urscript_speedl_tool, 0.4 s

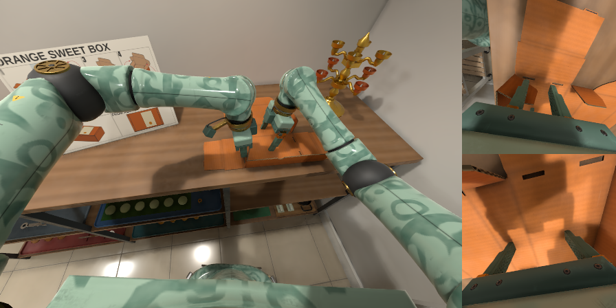R 138 429 392, -20 98 -3, 14 0 -99, 99. L 38 402 318, 13 99 8, -14 -6 99, 40. Base. Head 2 54. Camera 445, 0 81 59, 100 0 0

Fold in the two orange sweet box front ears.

speedl(in_tool([0.000, 0.000, 0.000, 0.00, 0.00, 0.00]), a=5) # right
rq_move(24) # right
speedl(in_tool([-0.065, -0.080, 0.002, 0.00, 0.00, 0.00]), a=5) # left
rq_move(163) # left
set_base([0.000, 0.000, 0.000])
set_head([0.00, 0.00])
